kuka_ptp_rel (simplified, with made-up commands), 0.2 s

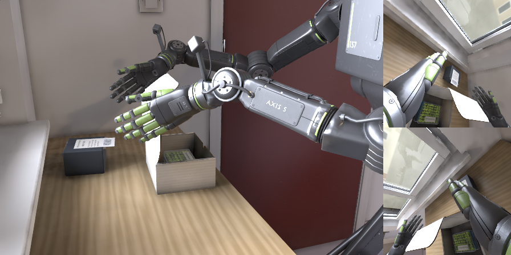R joints 46 28 -17 62 87 -61 45, 660 -191 251, 5 98 -17, 91 -12 -40, 29, tips 55 104 74, 27 143 97, 4 153 102, -18 145 98, -39 120 89. L joints 45 32 -48 94 40 -37 117, 624 46 248, 32 -93 -18, -84 -36 40, 30, tips 55 -104 75, 27 -144 96, 4 -153 102, -17 -145 97, -40 -123 85. Torso joints 444. Base. Camera 614 893 458, -9 -95 -31, -100 9 -1

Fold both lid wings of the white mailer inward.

R: PTP_REL {A1 -1.72, A2 0.14, A3 -0.32, A4 3.68, A5 -1.09, A6 1.03, A7 2.61}
R: GRIP(29.6)
L: PTP_REL {A1 -0.87, A2 -1.35, A3 0.56, A4 1.14, A5 -2.83, A6 -1.53, A7 1.70}
L: GRIP(29.0)
